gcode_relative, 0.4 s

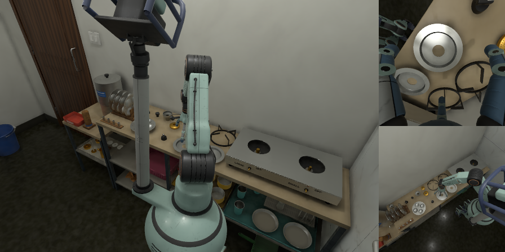R 388 285 106, 0 2 -100, 97 23 1, 142, tips 0 -92 141, 80 46 140, -80 46 140. Base. Camera -537 -257 917, 71 40 -58, 50 -87 1

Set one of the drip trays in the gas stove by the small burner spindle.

G91 G1 X-1.2 Y3.3 Z-4.4 A-0.4 B-0.2 C0.8 S142.1
